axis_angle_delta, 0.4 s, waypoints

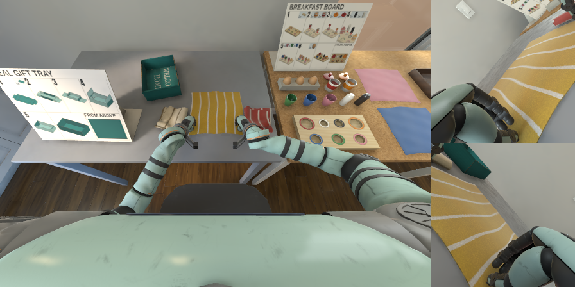R 466 -107 816, 31 7 -95, 93 21 31, 7, tips 13 29 105, 17 49 105, 4 49 105. L 465 107 816, 31 -7 -95, -92 22 -31, 7, tips 12 -29 104, 17 -49 105, 3 -49 105. Base. Head 0 60. Camera 94 0 1403, 43 0 -90, 0 -100 0

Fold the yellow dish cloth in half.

right position: -5.2 0.1 -0.3; rotation: -0.29 0.94 0.17 0.2; gripper: 1.3; thumb: 0.0 -0.5 0.1; index: 0.0 0.0 0.1; middle: 0.0 0.1 0.0
left position: -5.2 0.1 -0.3; rotation: 0.42 0.91 0.07 0.3; gripper: 1.6; thumb: 0.0 0.9 0.2; index: 0.0 0.0 0.0; middle: 0.0 0.0 0.0
base: 0.0 0.0 0.0
